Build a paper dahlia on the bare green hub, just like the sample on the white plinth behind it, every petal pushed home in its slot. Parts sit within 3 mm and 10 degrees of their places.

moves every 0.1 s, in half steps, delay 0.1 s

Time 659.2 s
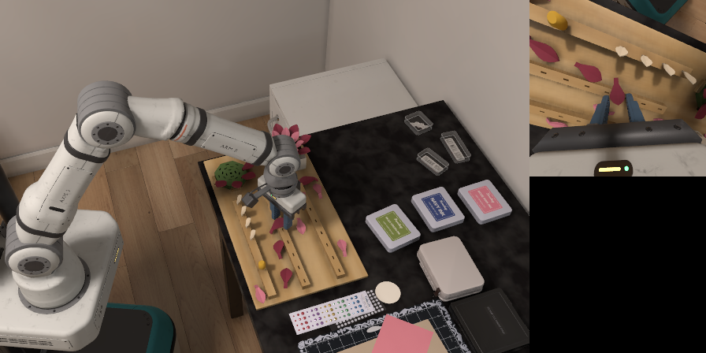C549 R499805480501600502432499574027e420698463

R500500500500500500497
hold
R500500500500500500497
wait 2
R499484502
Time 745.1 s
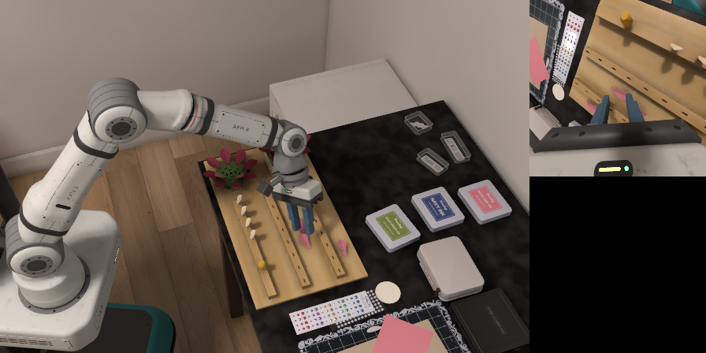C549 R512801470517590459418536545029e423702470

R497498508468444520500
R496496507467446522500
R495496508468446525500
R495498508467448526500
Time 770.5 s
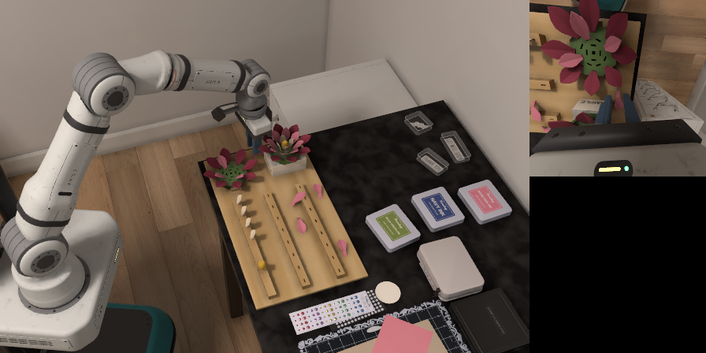C549 R483802535500600500454500589020e414701486

R501522503
R502524501
R500520500
R498514499
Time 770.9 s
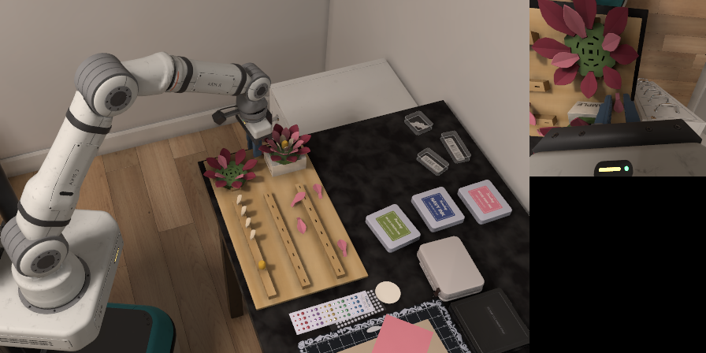C549 R483805535500600499454500589020e416703487

R500510500
hold
hold
R500500500502500501497
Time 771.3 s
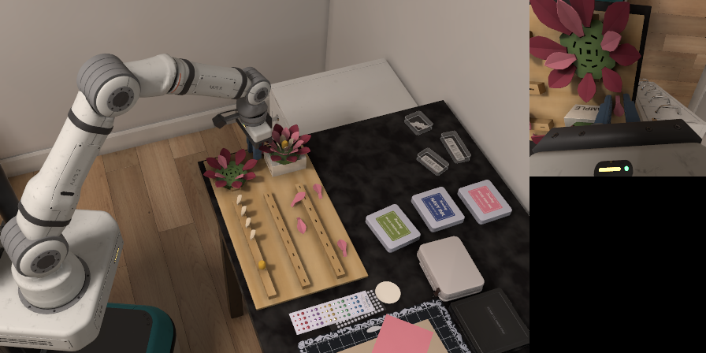C549 R483808535500600500454500589020e416703488

hold
hold
R498498499500500500497
hold
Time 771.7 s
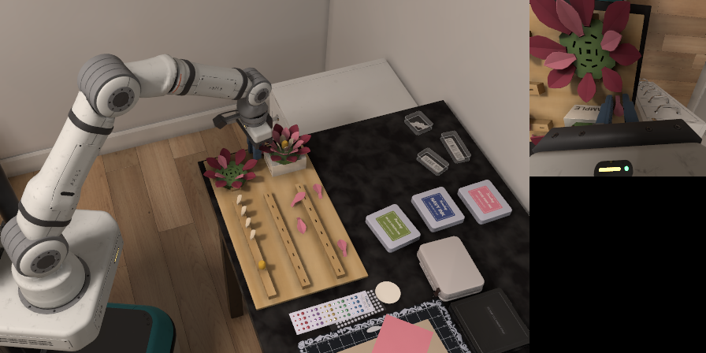C549 R483808535499600500454499589014e416703488

R500500500500500500497
hold
R500500500500500500497
hold
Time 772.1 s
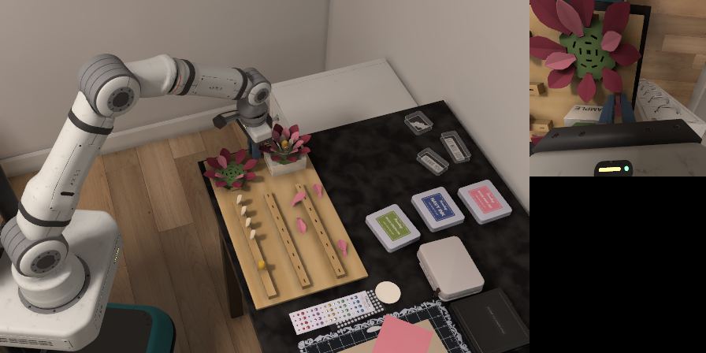C549 R483808535499600500454499589007e416703488

hold
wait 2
R495496516
R490490531
R487468539500502500500
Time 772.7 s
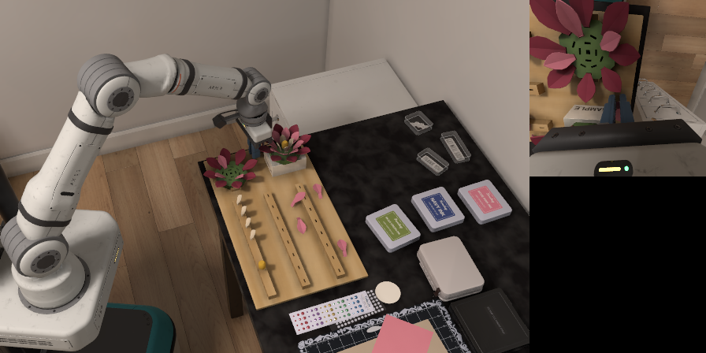C549 R482807537499600500454499589008e416704489

R490440534500506500500
R494414517500508500500
R502398497500510500500
R513398472500520500500
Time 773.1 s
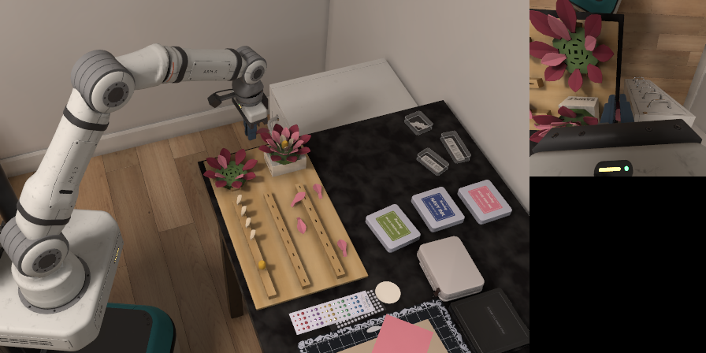C549 R481793543499600500458500591008e411700488

R521408452500532500500
R532436430500546500500
R539464411500556500500
R543490404500562500500
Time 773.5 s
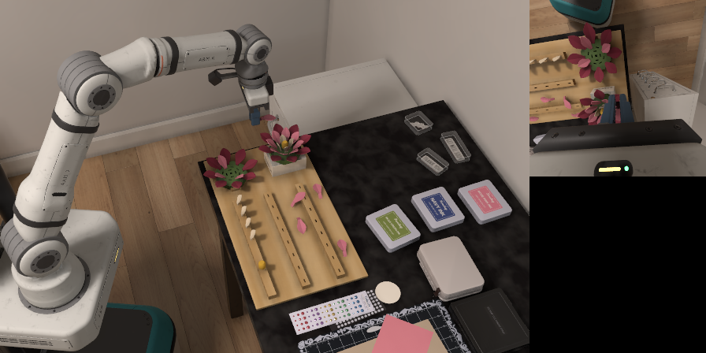C549 R486776531500600500485499599008e410696479

R542510406498562499500
R537542419498554499500
R529570435500542500500
R517590461500526500500
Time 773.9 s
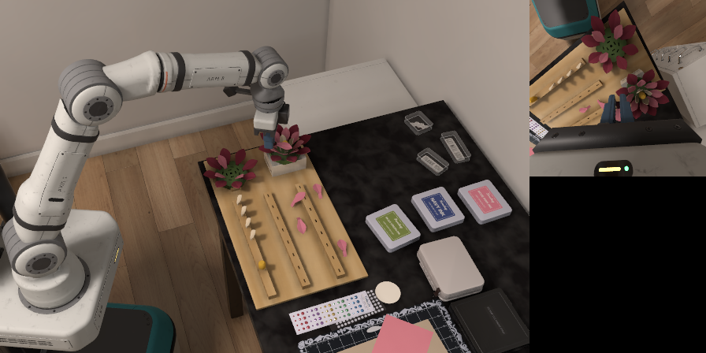C549 R495781512500600500527500596008e414697473

R509598482498512499500
R501592494
R499576497
R500552500
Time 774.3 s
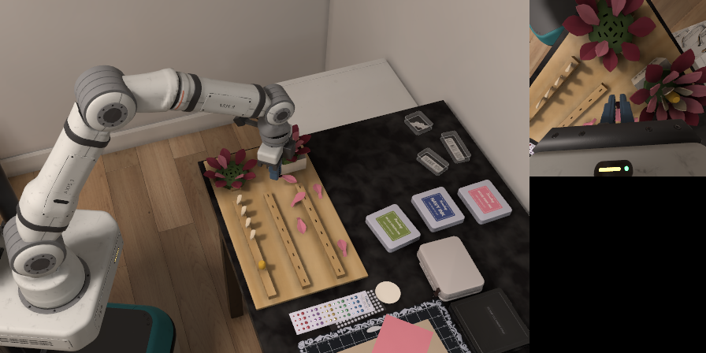C549 R496801508500600500536500593008e420701475

R500534500
R500514500
R500504500500500500509
hold
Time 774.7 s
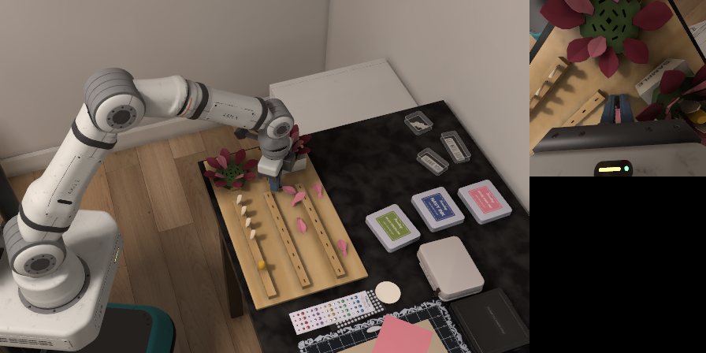C549 R496807508500600500535500594008e421702476

hold
hold
hold
hold
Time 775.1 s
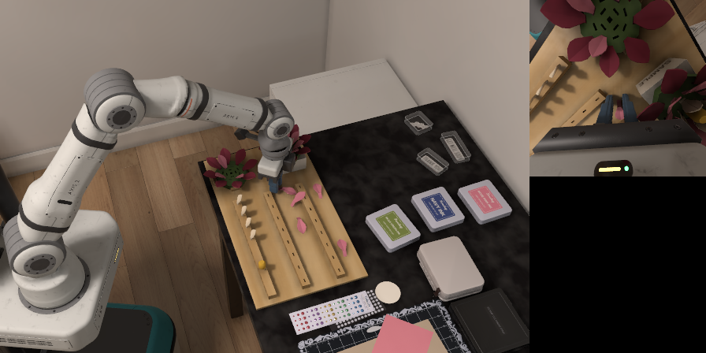C549 R496807508500600500535500594016e421702476

hold
R499484497501500503500
R499468490504500509513
R505466473509500527500
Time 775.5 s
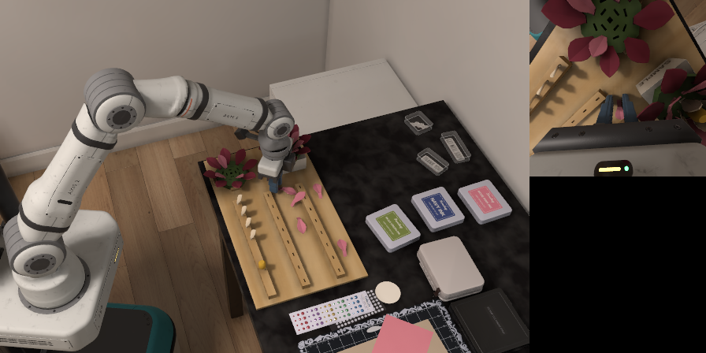C549 R496805507498600501535500594017e421701475

R515474457516500543500
R527482465520500555500
R532484482522500559500
R538496507522500556500
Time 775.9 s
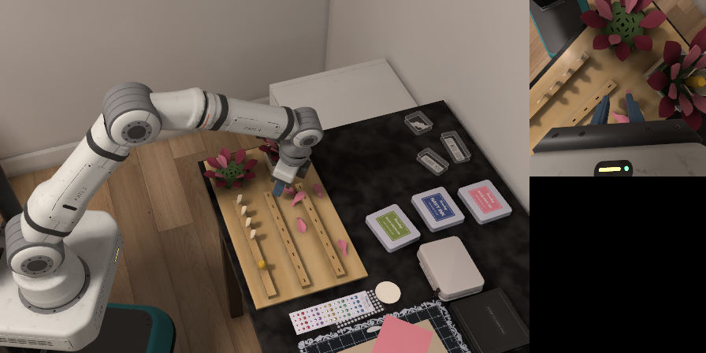C549 R500799500467594512536500593029e438714470

R536504522518500547500
R518514523510500530500
R499522513504500512500
R493514507502500504500
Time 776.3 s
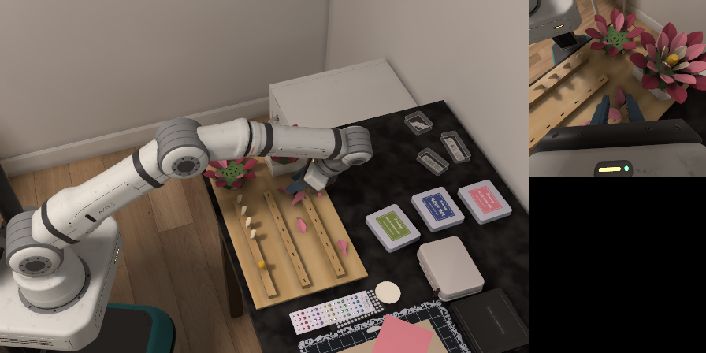C549 R506801504442579522536500593029e451732472

hold
hold
hold
hold
hold
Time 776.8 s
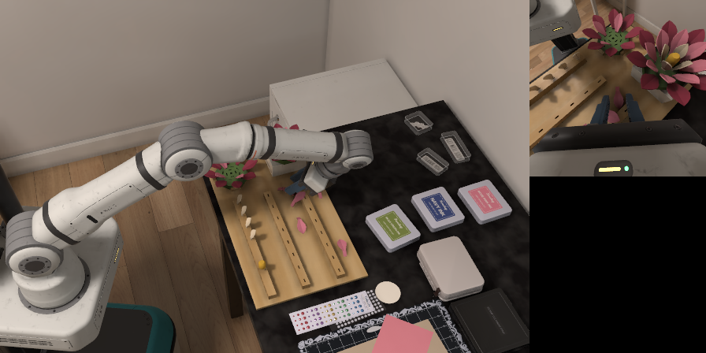C549 R505803504442578522536500593029e451732472

hold
R494510501500498500500
R489518503
R488520504500498500500
R491514504
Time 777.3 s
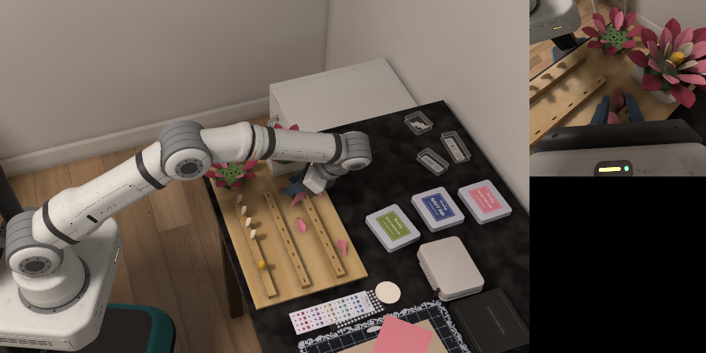C549 R504805505441578522535500594029e451732472

R492510502
R493508503
hold
hold
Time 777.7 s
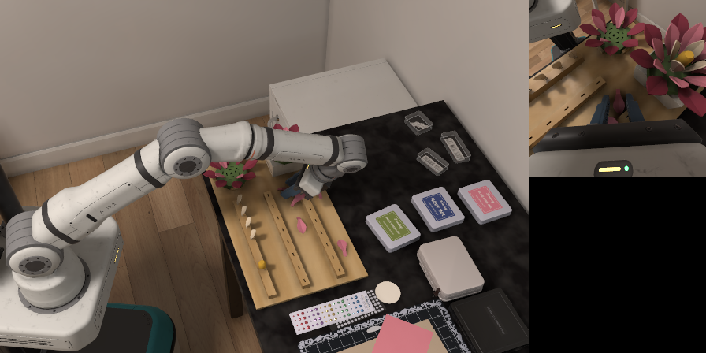C549 R502807506441578521534500594029e450731473

R498500499500500500497
hold
hold
R500498500500500500497
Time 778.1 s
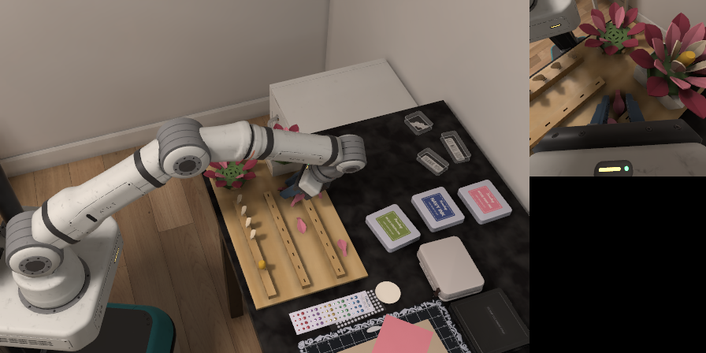C549 R502807505441578521534500594026e450731472

R500498500500500500497
hold
R500500500500500500497
hold
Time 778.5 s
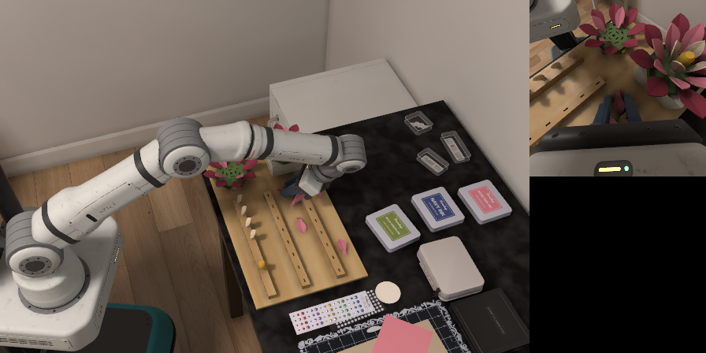C549 R502807505441578521534500594023e450731472

R500500500500500500497
hold
R500500500500500500497
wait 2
R497482498
R494462494501498498500
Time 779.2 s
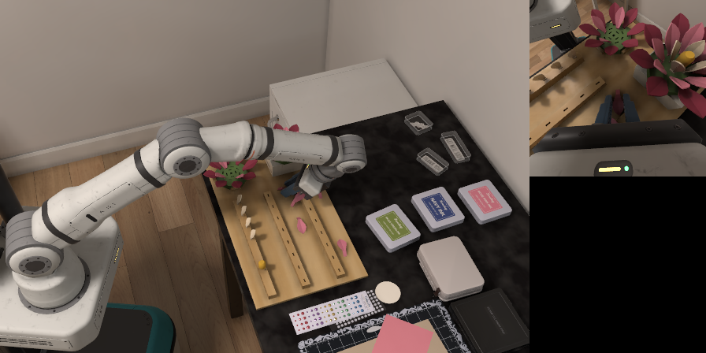C549 R502806505441578521534500594019e450731472

R492434497504496493500
R488416504506492487500
R474410515513482472500
R463418522518470460500
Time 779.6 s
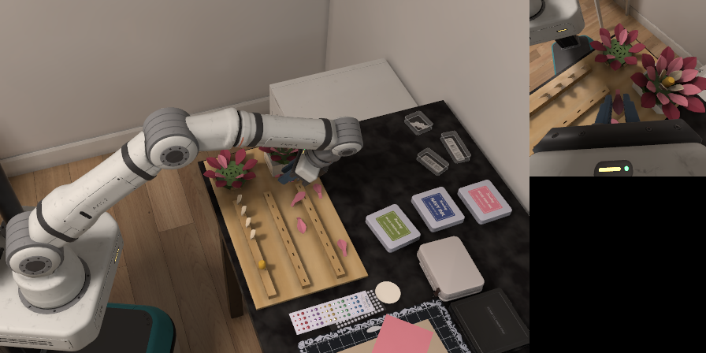C549 R500792506446582522529494595019e445723471

R454442525519462451500
R451470529517460447500
R450486530515458446500
R453494530511456445500
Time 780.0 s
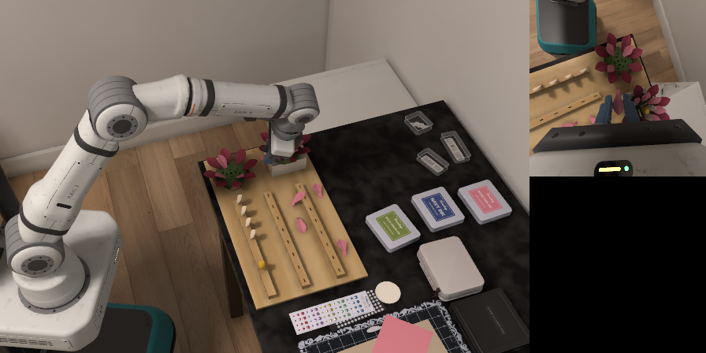C549 R490782512474594522496476597019e423702470

R454502528506454445500
R453510530502454444500
R451524529498456447500
R454540528496460450500
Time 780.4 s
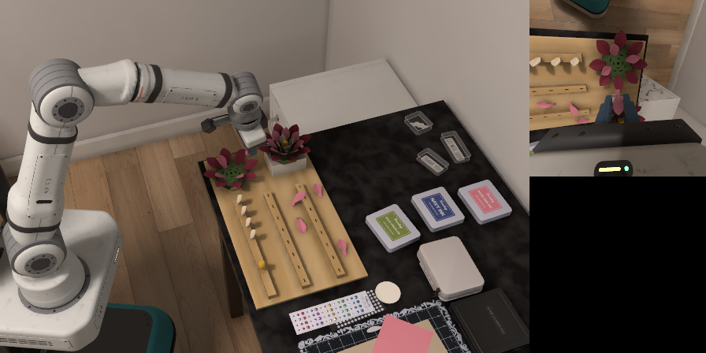C549 R480783518506597522454483587019e401690468

R468558520496470462500
R481566512496482476500
R492558505497492489500
R499538502
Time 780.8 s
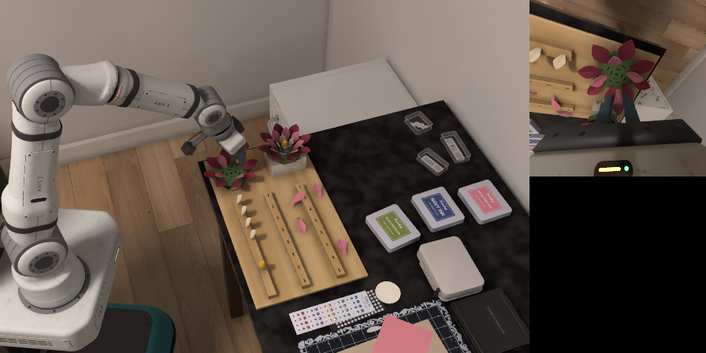C549 R473797522526594522435500576019e393687469

R500518500
hold
hold
hold
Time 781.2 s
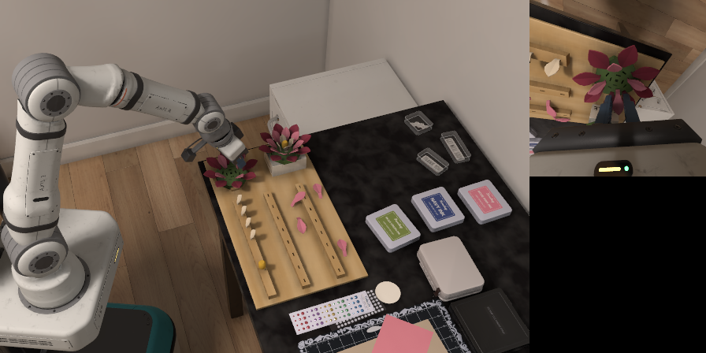C549 R473799522526594522436500576019e395688469

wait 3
R499502502499496497500
R501504503499494494500
R500504500499496494500
hold
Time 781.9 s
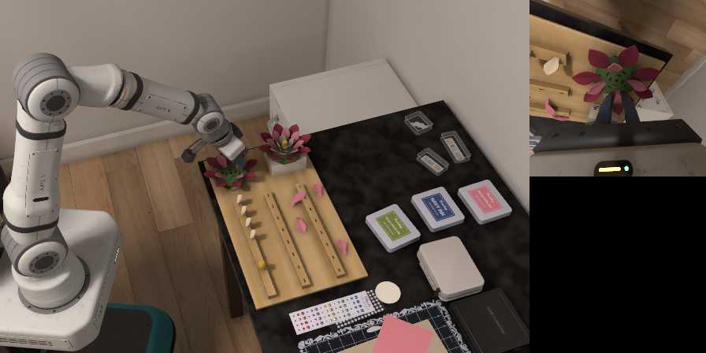C549 R474800522528594522434502575019e394688470

R500502500
R500504500
R500506500
R500504500
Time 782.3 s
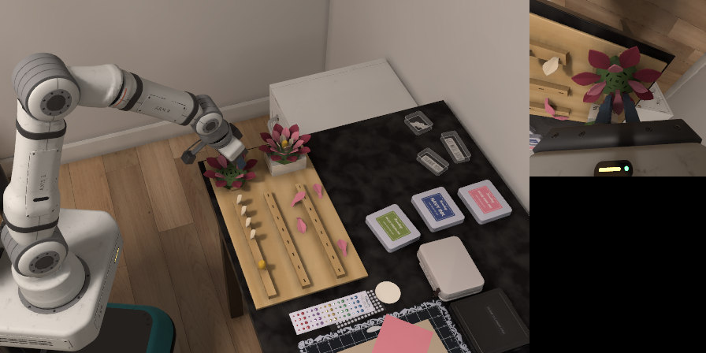C549 R473801522528593522433502575019e395688470

hold
R500500500
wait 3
R500506500
R500510500
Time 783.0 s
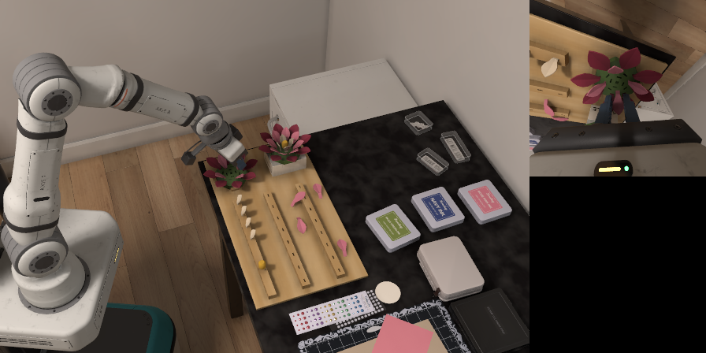C549 R473801522528593522433502575019e395688470

R500510500
R500508500500498500500
hold
R500502500500500500504
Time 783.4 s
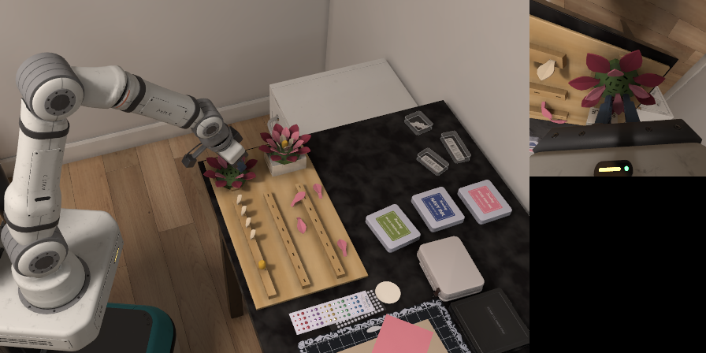C549 R473803522528593522433502574019e396688471

hold
hold
hold
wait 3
R498488499
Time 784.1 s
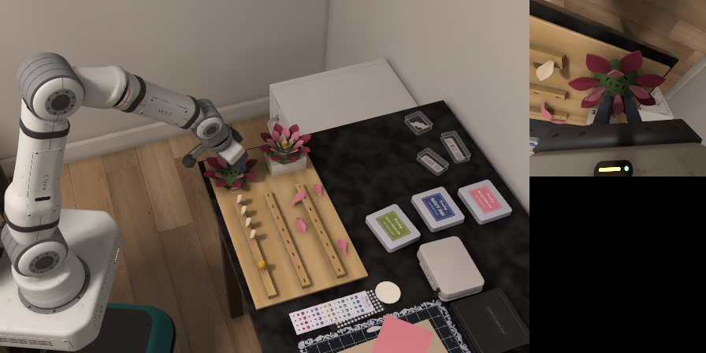C549 R473803522528593522433502574023e396688471

R498478496497500501500
R505472489493496500500
R516472482488492500500
R536472466477486500500
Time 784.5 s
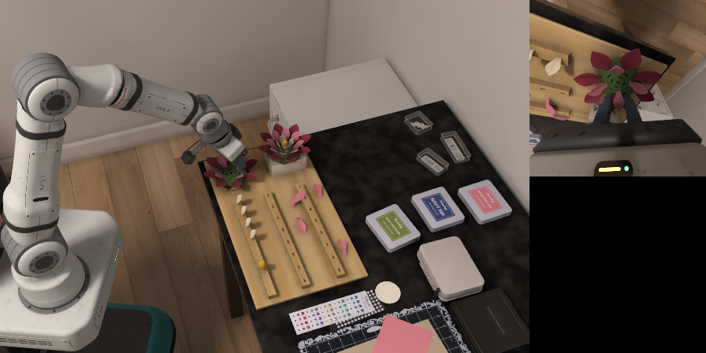C549 R474800521528594520432504573023e394688469

R556470452465478499500
R573478440456472503500
R581484431449468506500
R585492428447466509500
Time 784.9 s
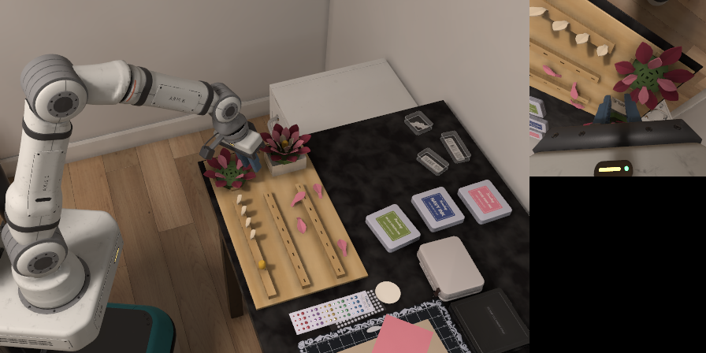C549 R487794510524597498420521556023e403691472

R587496429446466511500
R588502428447466514500
R588504428447468516500
R586508427448468519500
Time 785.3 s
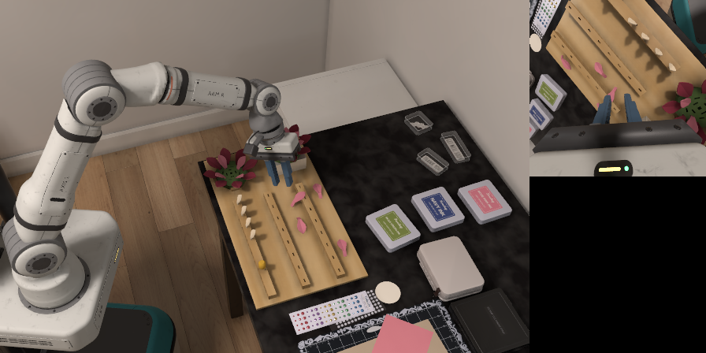C549 R503793496520593471408528527023e415698476

R585512428448470522500
R584518430449472525500
R582526433454474525500
R567532443462478523500
